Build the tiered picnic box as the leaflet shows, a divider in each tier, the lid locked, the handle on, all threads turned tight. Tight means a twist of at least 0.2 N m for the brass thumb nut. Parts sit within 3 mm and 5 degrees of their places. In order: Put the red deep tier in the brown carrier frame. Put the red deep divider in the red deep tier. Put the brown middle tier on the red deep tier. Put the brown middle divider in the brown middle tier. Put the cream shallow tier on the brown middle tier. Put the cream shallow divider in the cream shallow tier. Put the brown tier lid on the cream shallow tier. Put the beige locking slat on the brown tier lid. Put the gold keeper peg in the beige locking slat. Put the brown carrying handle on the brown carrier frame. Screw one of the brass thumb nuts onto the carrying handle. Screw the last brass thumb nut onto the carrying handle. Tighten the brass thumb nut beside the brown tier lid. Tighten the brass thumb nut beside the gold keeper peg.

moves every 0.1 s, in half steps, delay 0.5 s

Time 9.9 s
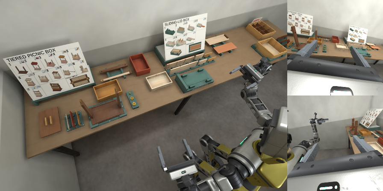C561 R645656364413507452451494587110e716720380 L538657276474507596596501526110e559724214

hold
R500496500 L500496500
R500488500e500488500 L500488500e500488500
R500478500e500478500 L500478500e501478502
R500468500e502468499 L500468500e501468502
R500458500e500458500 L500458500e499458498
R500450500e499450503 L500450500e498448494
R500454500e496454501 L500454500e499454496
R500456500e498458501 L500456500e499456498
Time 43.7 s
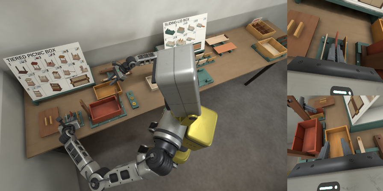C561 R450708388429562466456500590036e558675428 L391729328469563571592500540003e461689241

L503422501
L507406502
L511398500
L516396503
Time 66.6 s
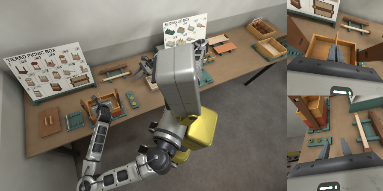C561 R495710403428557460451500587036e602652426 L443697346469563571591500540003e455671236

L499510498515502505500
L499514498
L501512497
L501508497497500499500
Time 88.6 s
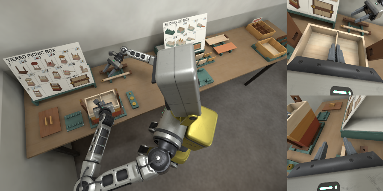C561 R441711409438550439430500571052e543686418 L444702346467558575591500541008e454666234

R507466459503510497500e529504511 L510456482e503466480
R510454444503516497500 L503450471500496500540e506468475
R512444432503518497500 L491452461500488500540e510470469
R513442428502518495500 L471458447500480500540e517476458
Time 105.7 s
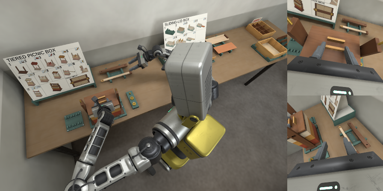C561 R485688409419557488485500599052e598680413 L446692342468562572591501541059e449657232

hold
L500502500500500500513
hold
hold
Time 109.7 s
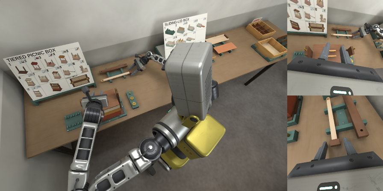C561 R484734434428561469460500592052e580690406 L447664342484557581598500520032e451652228

R500486500
R500470500
R502446499
R504422499
R509404497
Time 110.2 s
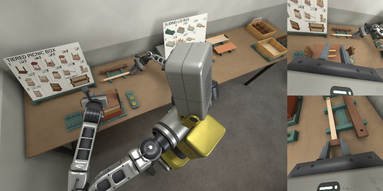C561 R484734434428562469460500592031e580690406 L447664342484557581598500520032e451652228

R516396492
R528394488
R537398485
R549406477
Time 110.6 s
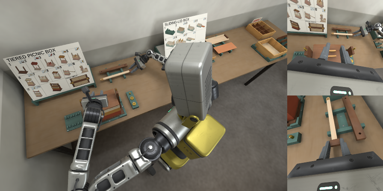C561 R484727434428562469460500592031e582688407 L447664342484557581598500520032e451652228

R558414467
R570426457
R575440448
R575454436
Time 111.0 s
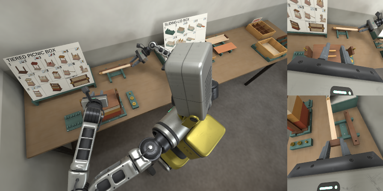C561 R488705432428562469461500592031e589681412 L447664342484557581598500520032e451652228

R572464426
R569476419
R564486412
R559500407
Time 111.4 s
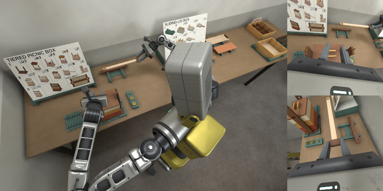C561 R501686425428562470461499592031e603675414 L447664342484557581598500520032e451652228

R554516407
R545536416
R534552429
R523560450
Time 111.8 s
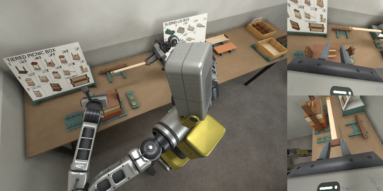C561 R516678410428562470461499592031e622670411 L447664342484557581598500520032e451652228

R513556470
R505540485500498500500
R502524495
R501512497
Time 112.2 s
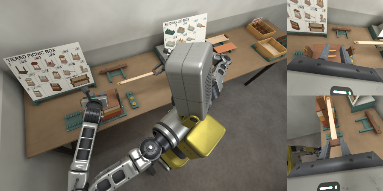C561 R528681390428562469461500592031e639661404 L447664342484557581598500520032e451652228

R500504500
hold
hold
hold
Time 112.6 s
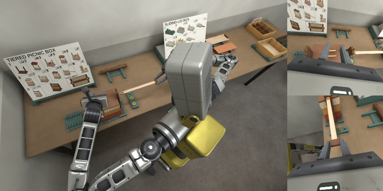C561 R531693382428561469460500592031e643658401 L447664342484557580598500520032e451652228

R493500498
R483500495500502500500
R478500491
R477498489
R482500491
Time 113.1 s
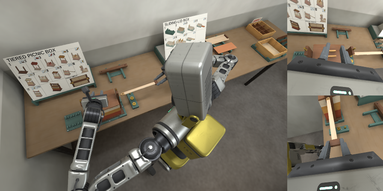C561 R531694382428562468460500592031e643658401 L447664342484557581598500520032e451652228

R485500495
R492500496
hold
hold
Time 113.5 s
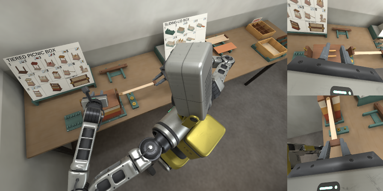C561 R528694381428562469461500592031e640662402 L447664342484557580598500520032e451652228

hold
R490500495
R475500490
R455500480
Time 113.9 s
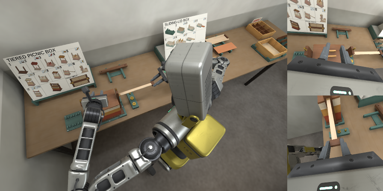C561 R525694380428562469461500592031e637667404 L447664342484557580598500520032e451652228

R438498473
R427498466
R422500464
R422500464
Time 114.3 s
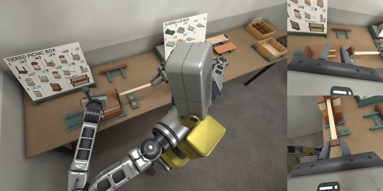C561 R524694379428562469460500592031e636668404 L447664342484557581598500520032e451652228

R422500466
R422500466
R427500466
R439498471
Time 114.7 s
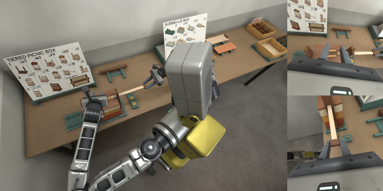C561 R510694373428562469460500592031e619680409 L447664342484557580598500520032e451652228

R452498477
R462500483
R470500487
R473500488
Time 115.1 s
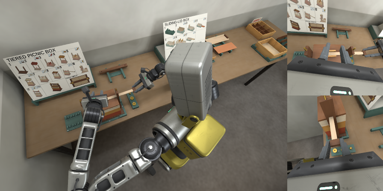C561 R493694365428562469460500592031e596688409 L447664342484557580598500520032e451652228

R473500488
R470500487
R468500486
R475500488
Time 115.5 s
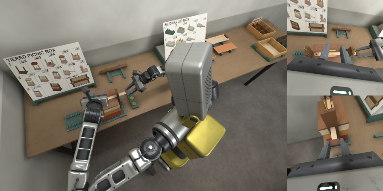C561 R482694361428562469461500592031e582690407 L447664342484557580598500520032e451652228

R483500493
R490500495
R492500496
hold
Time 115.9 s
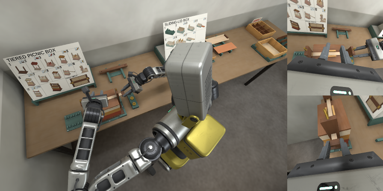C561 R476694358428562469460500592031e575690405 L447664342484557580598500520032e451652228

hold
hold
R500500500500500500513
hold
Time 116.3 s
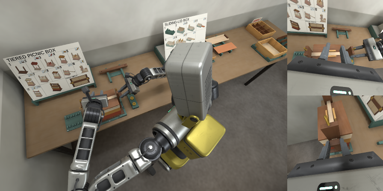C561 R472694356428562469461500592031e571690403 L447664342484557580598500520032e451652228

hold
hold
R505498502
R513494506
R527490512
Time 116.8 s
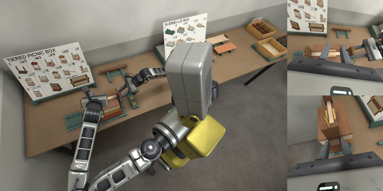C561 R472694356428562469461500592044e570690403 L447664342484557581598500520032e451652228

R541484520
R547486539500504500504 L502498506e498494507
R548494559500510500500 L506498517e490494518
R544506578498514501500 L513502536
R537516593498518501500 L522510556497500499500
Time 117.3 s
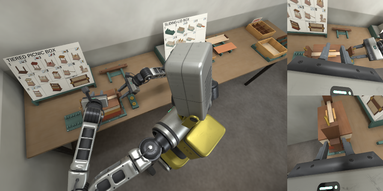C561 R473694357428562469461500592044e572690404 L447664342484557581598500520032e451652228

R530518598499518503500 L531518572495498498500
R525522601501520502500 L543526580495496498500e462502602
R522524600500522500500 L556530580493494498500e469496612
R522526600500522500500 L566526574489494500500e477496622
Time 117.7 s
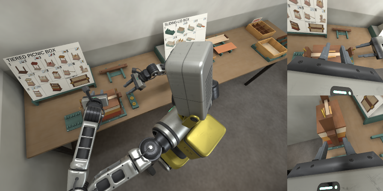C561 R483691365426562472464500593048e583688407 L447663343484557581598500520032e450651230

R522526600501522502500 L576526565487492498500e490496629
R521528603499524503500 L583528556486490496500e503494628
R519528603499526503500 L584538547483488495500e514492624
R517528602501526502500 L579552538483488493500
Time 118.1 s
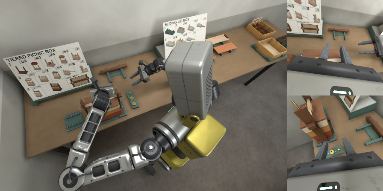C561 R490695386422560482477500597048e599687409 L454667358484560579598499521032e443652248

R515528598501526502500e516494498 L567570529483490493500
R513524593501526502500 L552588520485492495500
R511520579501522502500 L534600512488492496500
R509518562501518502500 L520604503490492495500
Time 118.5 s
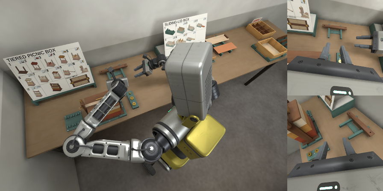C561 R495701408420560495494501600048e609686409 L471673372480567572596500527032e441651275

R508512546503514501500 L510602499492494496500
R506508530501510502500 L503598497495496498500
R503504516500506500500 L499586496495498498500e504538494
L497568497e505526496
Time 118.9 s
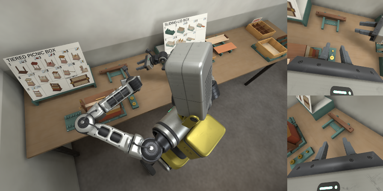C561 R499707429420558511514501599048e613685408 L485688379478576561594500535032e446654296

L497548497497500499500
L497532497
L497516499
L498506501500498500500
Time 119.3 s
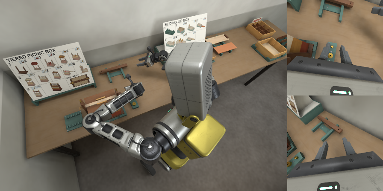C561 R501710440420557520524500597048e613686408 L488711379477580555592500539032e449666299

hold
hold
hold
L501510502
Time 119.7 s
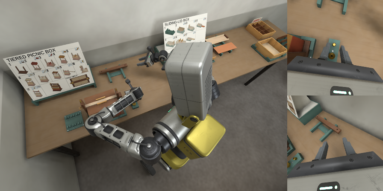C561 R501710441421558521525500597048e613686408 L487722379477582553592500540032e450671298

L498522507
L496536512
L494540513
L497534510
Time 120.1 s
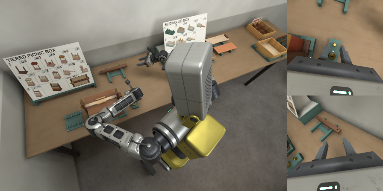C561 R501710441421558520525500597048e613686408 L487723379477582553591500540032e450672298

L496520508
L499510503
hold
L500500500
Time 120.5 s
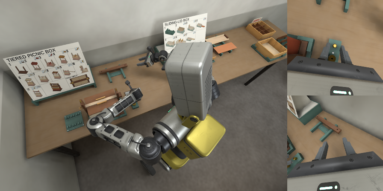C561 R501710441421558520525500597048e613686408 L487727380477582553591500541032e451674299

hold
hold
hold
L500500500500500500468
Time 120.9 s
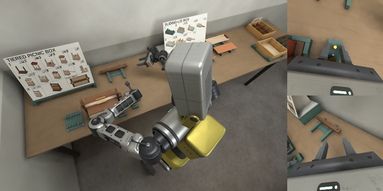C561 R501710441421558520525500597048e613686408 L486733382477582552591500540032e452677299

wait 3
L500492500
L500480500
L500462500500502500500
L502440499e488464502
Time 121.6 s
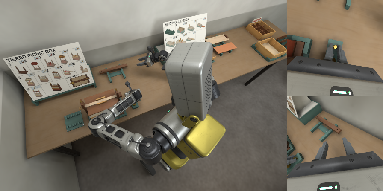C561 R501710441421558520525500597048e613686408 L486733382477582553591500540013e452677299

L504420494500506500500e485452501
L511404488500510500500e483446495
R500500500 L517396477500518500500
L522396467500526500500
L518406455498532501500
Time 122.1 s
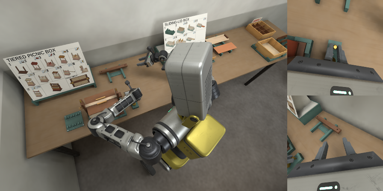C561 R501710441421558520525500597048e613686408 L486728382477582553592500540013e451675299

L513416447497536499500
L502426438499538498500
L486436431500538500500
L471446423500538500500
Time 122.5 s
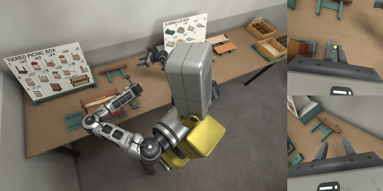C561 R501710441421558520525500597048e613686408 L488708379482582555595500532013e448663298

L457454420500538500500
Re502500499 L442460419500536500500e506490366
L434468421499534498500
L427474424499532498500
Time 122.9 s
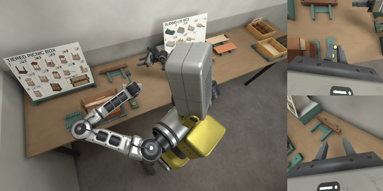C561 R501710441421558520525500597048e613686408 L491689367496582557600500507013e442654285

L421480426500530500500
L417484427500530500500
L414490430498530501500
L410494436498528501500
